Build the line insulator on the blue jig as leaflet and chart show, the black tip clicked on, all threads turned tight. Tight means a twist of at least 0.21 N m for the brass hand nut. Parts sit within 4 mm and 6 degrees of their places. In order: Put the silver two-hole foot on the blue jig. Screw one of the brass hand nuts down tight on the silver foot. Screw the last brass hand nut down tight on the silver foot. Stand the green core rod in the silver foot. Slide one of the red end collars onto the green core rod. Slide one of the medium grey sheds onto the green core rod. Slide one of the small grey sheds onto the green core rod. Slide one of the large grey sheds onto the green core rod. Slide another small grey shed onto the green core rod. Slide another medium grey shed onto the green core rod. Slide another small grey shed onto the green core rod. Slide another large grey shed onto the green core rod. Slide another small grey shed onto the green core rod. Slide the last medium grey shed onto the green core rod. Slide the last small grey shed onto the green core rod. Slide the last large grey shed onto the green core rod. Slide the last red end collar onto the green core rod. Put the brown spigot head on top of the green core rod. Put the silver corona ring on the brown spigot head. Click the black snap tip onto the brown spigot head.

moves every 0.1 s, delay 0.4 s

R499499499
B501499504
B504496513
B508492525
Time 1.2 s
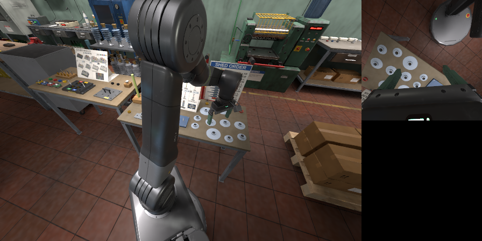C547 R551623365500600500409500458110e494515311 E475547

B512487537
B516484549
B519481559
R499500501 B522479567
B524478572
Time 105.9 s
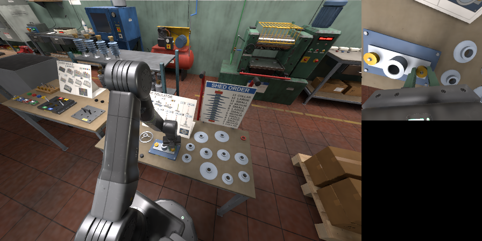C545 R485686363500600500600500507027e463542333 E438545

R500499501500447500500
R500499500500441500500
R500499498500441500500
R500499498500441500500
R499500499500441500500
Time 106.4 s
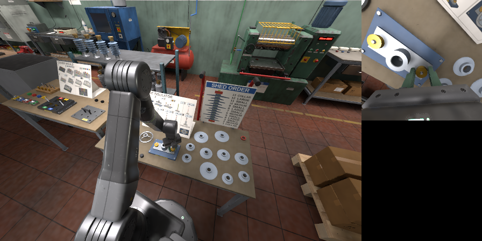C545 R485685363500600500586500550038e463542333 E438545

R499500500500441500500
R499500500500441500500
R500499499500441500500
R500499499500441500500
R500499499500441500500
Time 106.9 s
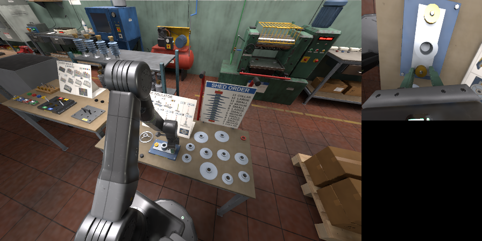C545 R485686363500600500494500600038e463542332 E438545

R499500499500441499500
R499500499500441499500
R499499500500441500500
R500499500500442500500
R500500499500442500500
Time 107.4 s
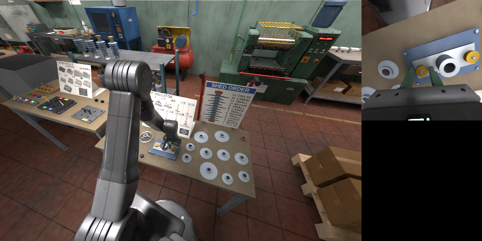C545 R486685363500600500408500540038e463542332 E438545

R500500499500441500500
R500499499500441500500
R500499499500441499500
R499499499500441499500
R499500500500441500500
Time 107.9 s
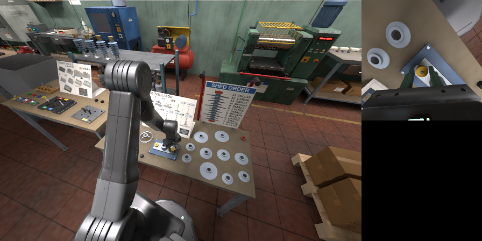C545 R485686363500600500422500437038e463542332 E438545

R500500500500443500500
R500499499500453500500
R499499499500466500500
R499499499500482500500
hold
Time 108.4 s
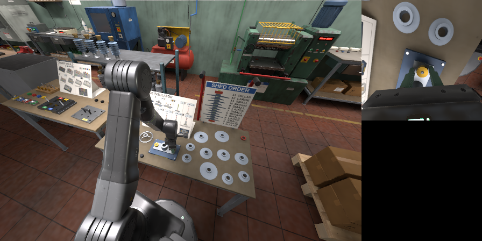C545 R485686363500600500521500402038e463542332 E438545

hold
hold
R500500500
R500500500501507500477
R500500499500518500500
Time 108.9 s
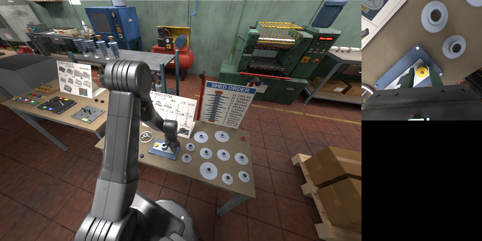C545 R485685363500600500559500419038e463542332 E438545

R500499499500533500500
R499499500500547500500
R499499500501556500500
R499499501501559500500
R499499501500551500500
R499499501500535500500
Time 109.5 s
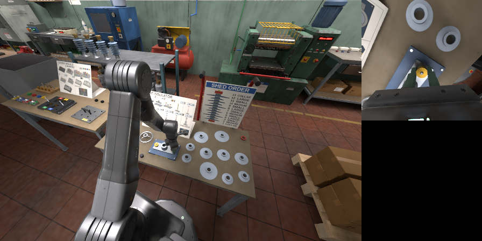C545 R486686363500600500527500404027e463542333 E438545

R499499501500523500500
R499499502500520500500
R499499502500520500500
R499499502501519500500
R499499502501528500500
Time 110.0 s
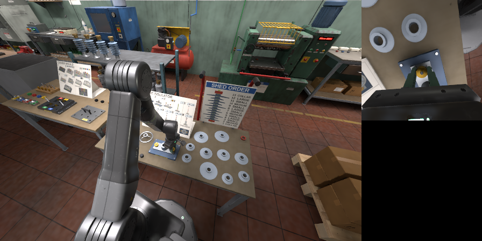C545 R486686362500600500448500415027e463542333 E438545

R499499502501544500500
R499499502501546500500
R499499502501534500500
R500499502501523500500
R500499502501520500500
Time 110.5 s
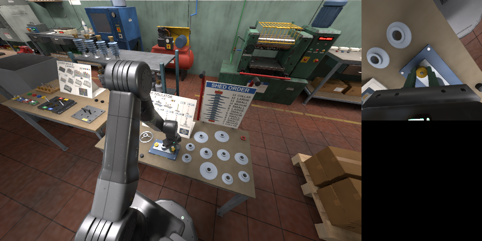C545 R485686362500600500413500451027e463542333 E438545

R500499502501519500500
R500499502501519500500
R500499502501528500500
R500499502501544500500
R500499502500555499500
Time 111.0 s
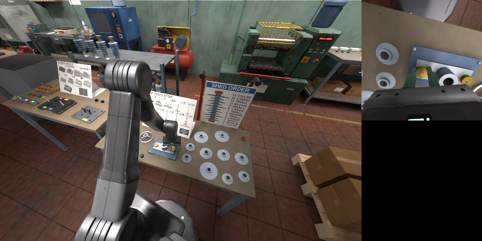C545 R485686362500600500400500504027e463542333 E438545

R500499502500558499500
R501499502501550500500
R501499502501535499500
R501499502501524499500
R501499502501520500500
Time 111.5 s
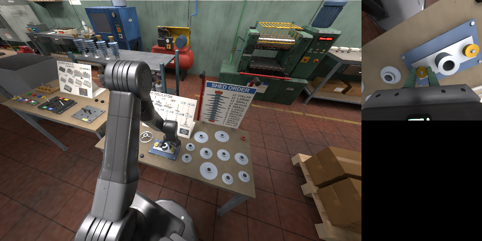C545 R485686362500600499429500571027e463542333 E438545

R500499499500495500500
hold
hold
hold
hold
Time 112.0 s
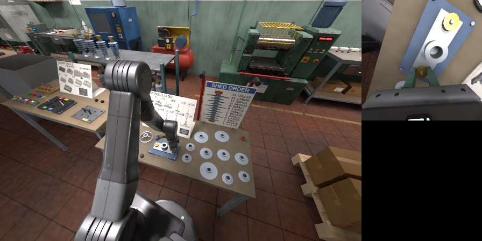C545 R485686363499600500475500597027e463542333 E438545

R501499500500505499500
R502499501500510499500
R502499501501508499500
hold
hold
R502499501500507499500
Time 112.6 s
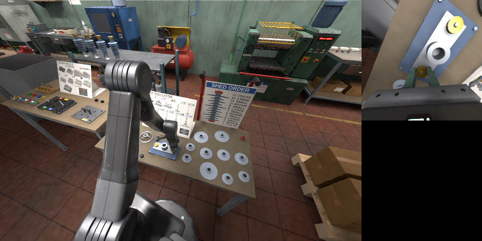C545 R485686362500600500467500594027e463542332 E438545

R502499501500512499500
R502499501501509499500
hold
hold
R500499499500500500500
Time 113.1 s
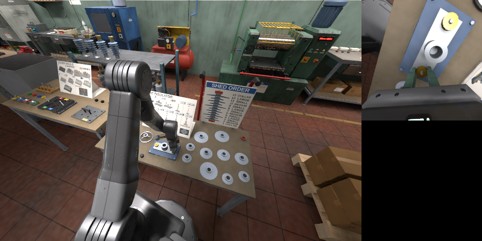C545 R485686362500600500476500597027e463542333 E438545

hold
hold
hold
R500499499
hold
hold
hold
R500499499500500500513
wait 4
R500497500
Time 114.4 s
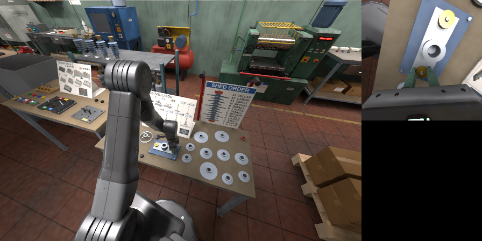C545 R485686362499600500483500599027e463542332 E438545

R501492501500501499500
R501489500
R500489499
R499492499
R499495500
R499497500
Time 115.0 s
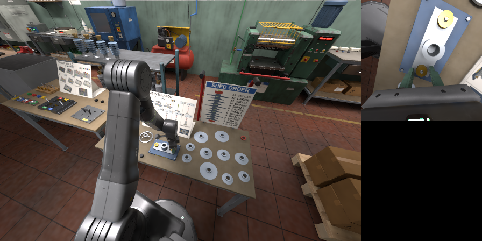C545 R485684363500600500483500599040e463541331 E438545

hold
R500499499
hold
hold
hold
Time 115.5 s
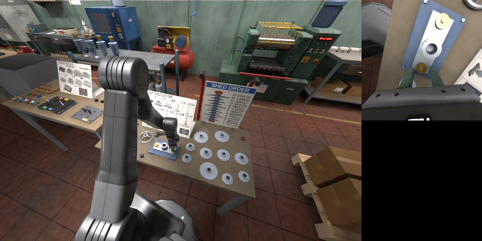C545 R485681363500600500484500599040e462539329 E438545

hold
R500500499
hold
R500500499
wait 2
R500493499501501500503
R498486500501502501500
R492475504500505502500
R485466510500507503500
R475460517500508504500
R466459522500509504500
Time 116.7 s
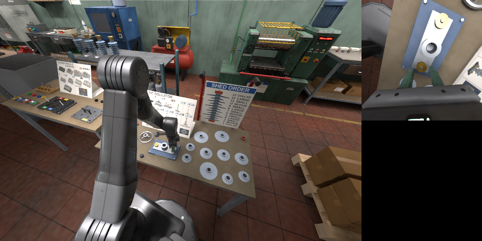C545 R486679362500600500485500599040e462538328 E438545

R460461527500510504500
R456464529500510505500
R455466531500509505500
R455468531500509505500
R454468531501510504500
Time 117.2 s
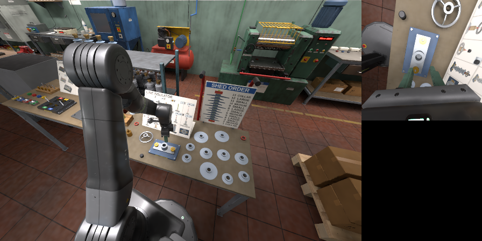C545 R473660371494600501499499600043e456529318 E438545

R454468531501510504500
R455468530501510505500
R455468530501511505500
R455467530502511505500
R455466530502511504500
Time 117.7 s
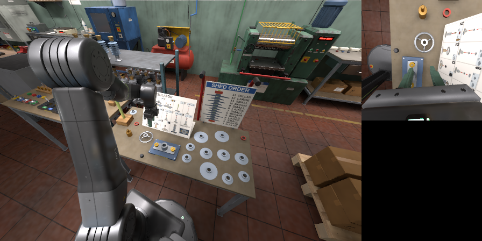C545 R449642388487599503517499598043e446526314 E438545

R456467530502511504500
R455468530502511505500
R454470531502511505500
R453472531502511504500
R452476532503511504500
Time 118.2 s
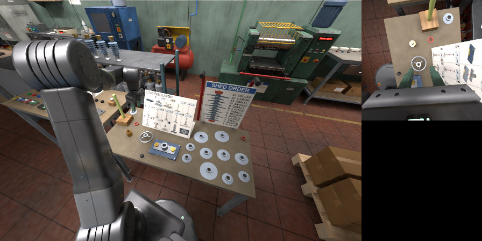C545 R425624405481598508537499593043e437527315 E438545

R451480533503511504500
R450488534503511504500
R452497533504510504500
R461508527504509504500
R472515519503508504500
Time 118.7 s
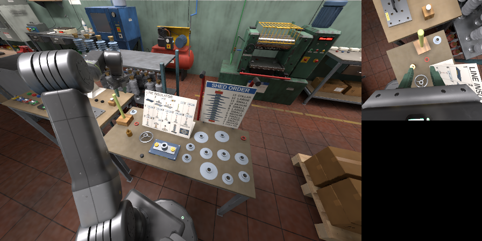C545 R400610422476596516556500583043e428534321 E438545

R485517511502506503500
R494514504502503501500
R499508500
R500504499
hold
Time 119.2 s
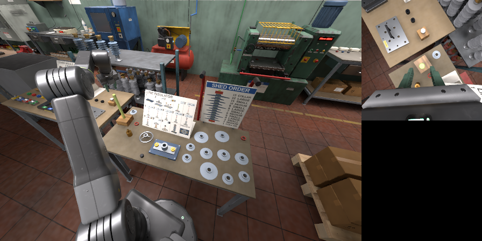C545 R379613437473593525569500572043e416547331 E438545

R501500499
hold
hold
hold
hold
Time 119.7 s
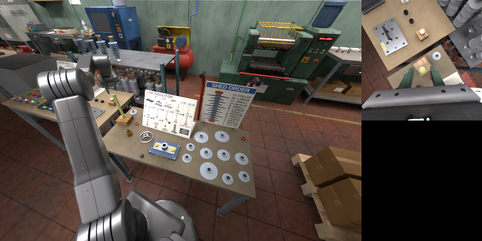C545 R378616438474593526570500571043e415549332 E438545

R501498498
R502498498
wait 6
R500503499
R499509499500501501500
R498517499
R498523500
R499524500
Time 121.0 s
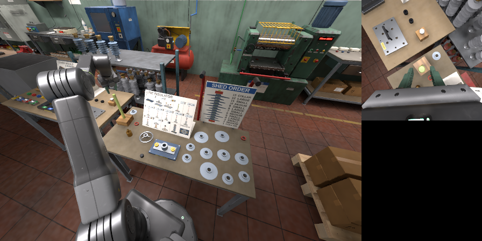C545 R378616438474593527570500571043e415548332 E438545

R500522499
R500516498
R500511498
R500506499
R501502499
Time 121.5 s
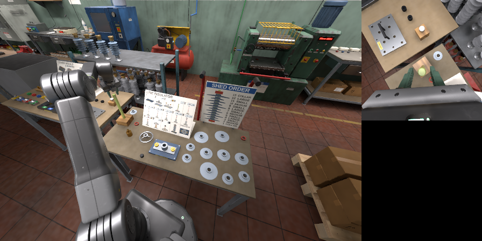C545 R377626438473593527571500571043e414551334 E438545

R501500499
hold
R500499499500500500460
R500498498500500500460
R500498498500500500460
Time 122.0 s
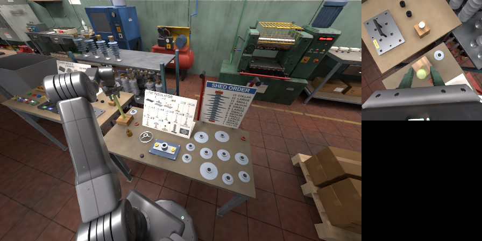C545 R377632438473593527571500571043e414552335 E438545

R501498499500500500467
R501499499
hold
hold
hold
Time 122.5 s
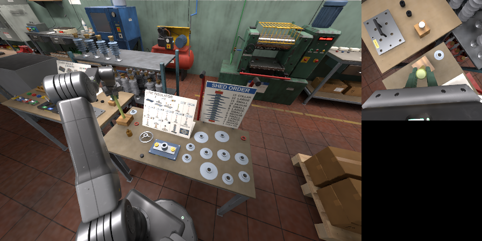C545 R377632438473593526571500571021e414552335 E438545

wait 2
R500493499
R500485499
R500471498
R502460497
R507456494
R515458488
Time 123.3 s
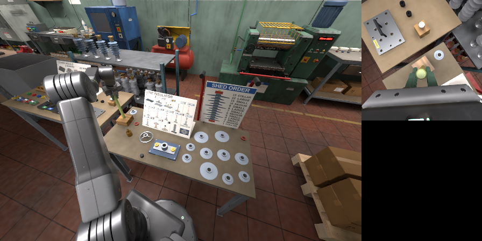C545 R377632438473593526571500571021e414552335 E438545

R527463478
R539469469
R546477463
R549484461500499500500
R549490461
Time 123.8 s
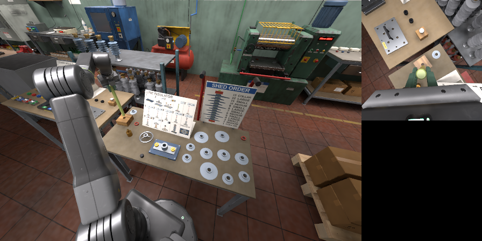C545 R380613436473593526571500571021e417546330 E438545

R549493460
R550494460
R551495460
R551497460
R551499460
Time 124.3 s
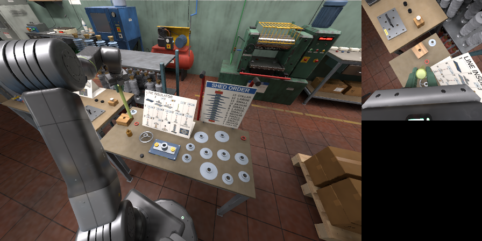C545 R404602418472592527570500571021e431526312 E438545

R550500461
R550501461
R550503461
R550507462
R548512463
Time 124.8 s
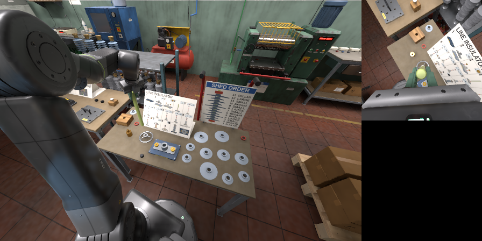C545 R434601395472592527570500571021e443516293 E438545

R545518465
R535522472
R525524481
R513521489
R505515495
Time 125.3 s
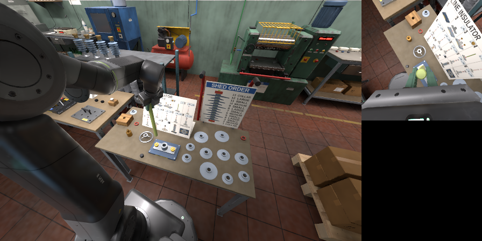C545 R460605375472592527570500571021e450512279 E438545

R501509498
R500505499
hold
hold
hold
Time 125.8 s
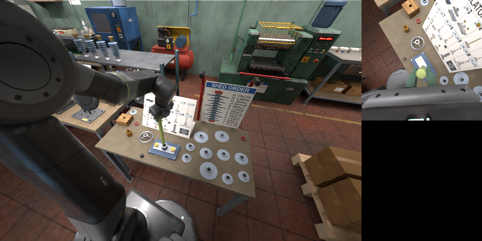C545 R469616368473592527570500571021e453512279 E438545

hold
hold
R498499500
hold
hold
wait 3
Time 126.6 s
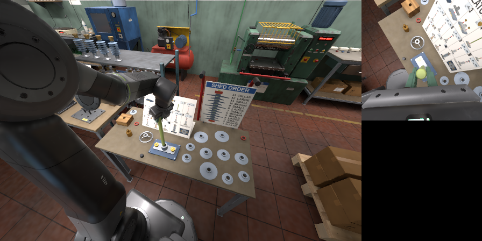C545 R469617368473592526570500571021e453512280 E438545

hold
R500502499500500499500
R501505499
R501507499
R500509499
R500512499
R499514500
R499514499
R499513499
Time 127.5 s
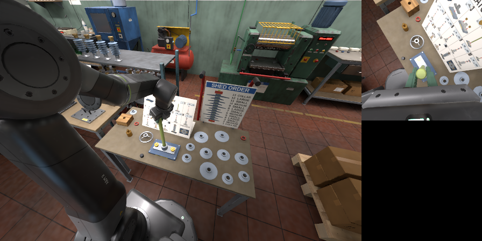C545 R470619368473593526570500571021e454513282 E438545

R500509499
R500504499
hold
R499500499
hold
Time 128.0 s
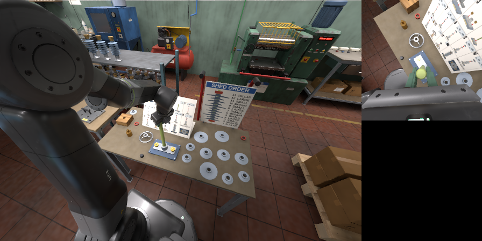C545 R470627368473593526570500571021e455514286 E438545

hold
R499499499
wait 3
R500500499500500500521
hold
hold
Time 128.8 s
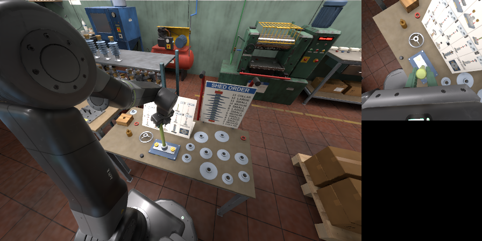C545 R470628368473593526570500571021e455514287 E438545

hold
hold
hold
R499493500
R499486500
R499474499
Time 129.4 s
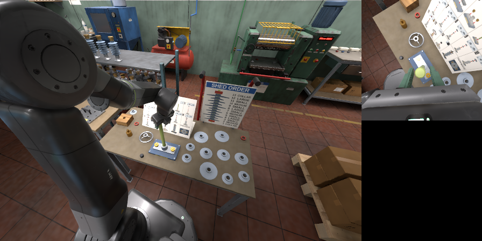C545 R470628368473593526570500571042e455514287 E438545

R500465499500501500512
R504461500500503500500
R512463502501505501500
R527471505502507502500
R542481507503509503500
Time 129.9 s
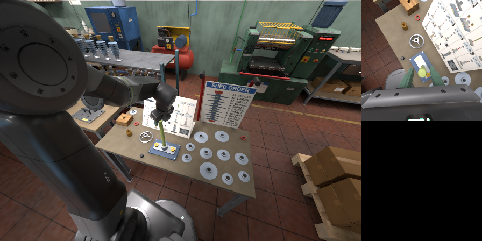C545 R470622368473593526570500571042e454513283 E438545

R553494509503511503500
R559504510503512502500
R559512510503512502500
R558517510504512501500
R556522509504512501500
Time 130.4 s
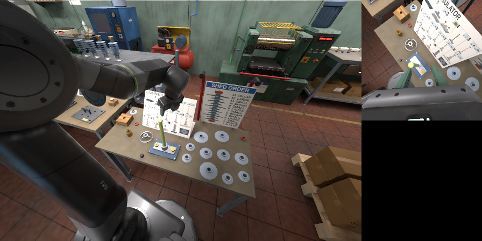C545 R484605371474591533579500562054e455512278 E438545

R555524509504512501500
R555526509504512501500
R554528508503512501500
R553529508503512500500
R553529509504512500500
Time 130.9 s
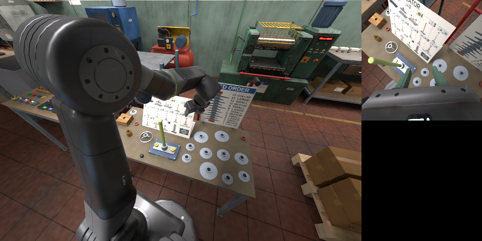C545 R513613376478588542589500545054e469517290 E438545

R553530509505512500500
R553530509505512500500
R552530509504512500500
R552529509504512500500
R553529509504512499500
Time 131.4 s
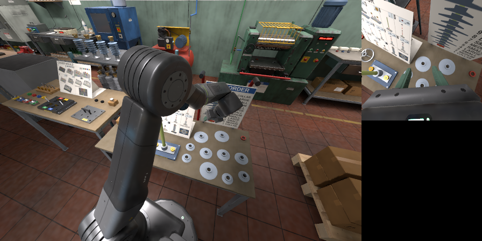C545 R545629381488584553598501522054e488528301 E438545

R553528509505512499500
R552528510505512499500
R553529510505512499500
R552530510505512499500
R551530510505513498500
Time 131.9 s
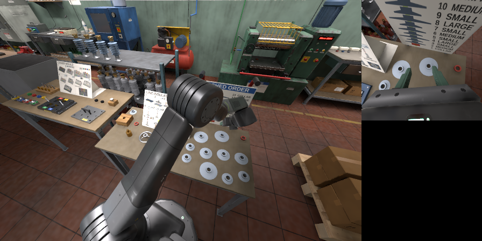C545 R572644385498580559600500503054e506544309 E438545

R548532510504512498500
R544535509504511498500
R534534507504510498500
R522530505503508498500
R511522503502505498500
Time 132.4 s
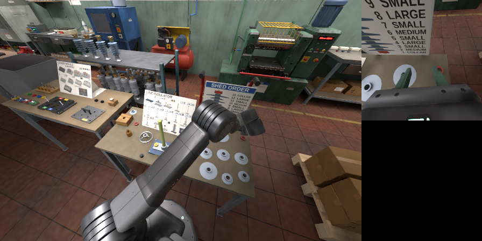C545 R603662391514575565598500478054e523566314 E438545

R503515501
R500508500501501500500
R499505500
hold
hold
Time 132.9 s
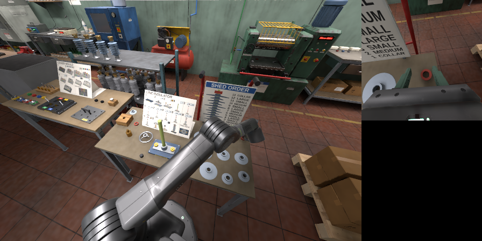C545 R617678393524571566594500466054e531587318 E438545

hold
hold
hold
R498498500
hold
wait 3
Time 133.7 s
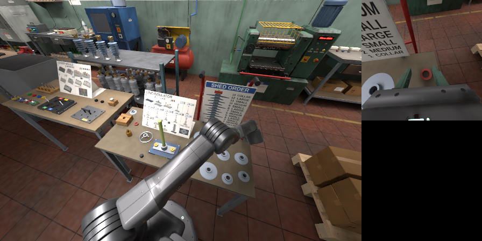C545 R617681393525571566594500465054e531589318 E438545

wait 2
R502503500500500499500
R505507500
R506514500
R506518500
R504516500
R501511500
R499506500
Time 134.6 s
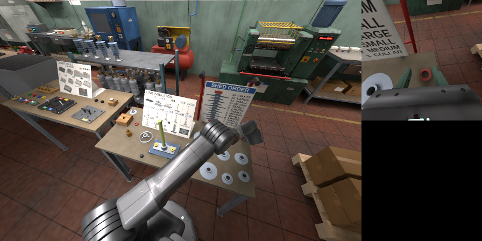C545 R619682394525571566594500465054e532591318 E438545

R499503500
hold
R498500499
R498499499500500500474
hold
